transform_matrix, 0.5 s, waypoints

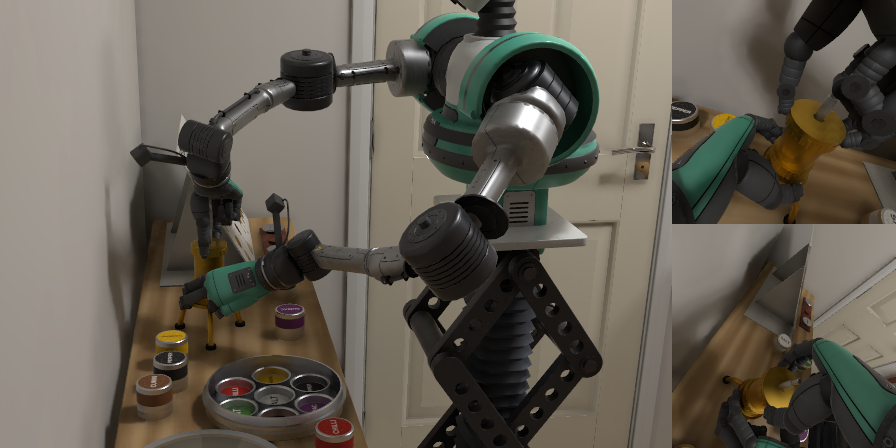R 483 12 164, 0 0 -100, -13 -99 0, 51, tips 18 13 124, 25 79 126, 6 80 125, -10 42 56, -22 42 51. L 480 15 74, 28 -76 -58, -92 -38 5, 59, tips 15 -13 125, 24 -84 125, 7 -89 125, -10 -43 56, -22 -41 51. Base. Camera 461 1424 633, -13 -95 -30, -99 13 2
right matrix: 0.992 -0.128 -0.001 0.483 -0.128 -0.992 -0.002 0.012 -0.001 0.002 -1.000 0.164; gripper: 0.051; thumb: 0.018 0.013 0.124; index: 0.025 0.079 0.126; middle: 0.006 0.080 0.125; ring: -0.010 0.042 0.056; little: -0.022 0.042 0.051
left matrix: 0.256 -0.925 0.282 0.480 -0.523 -0.378 -0.764 0.015 0.813 0.047 -0.580 0.074; gripper: 0.059; thumb: 0.015 -0.013 0.125; index: 0.024 -0.084 0.125; middle: 0.007 -0.089 0.125; ring: -0.010 -0.043 0.056; little: -0.022 -0.041 0.051
base: 0.000 0.000 0.000

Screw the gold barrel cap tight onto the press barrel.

right matrix: 0.999 -0.048 -0.001 0.482 -0.048 -0.999 0.004 0.011 -0.001 -0.004 -1.000 0.165; gripper: 0.058; thumb: 0.017 0.011 0.124; index: 0.025 0.082 0.126; middle: 0.006 0.084 0.125; ring: -0.010 0.042 0.057; little: -0.021 0.041 0.051
left matrix: 0.254 -0.924 0.284 0.479 -0.523 -0.378 -0.763 0.014 0.813 0.046 -0.580 0.073; gripper: 0.044; thumb: 0.017 -0.042 0.119; index: 0.023 -0.069 0.124; middle: 0.006 -0.072 0.123; ring: -0.010 -0.044 0.055; little: -0.021 -0.041 0.051
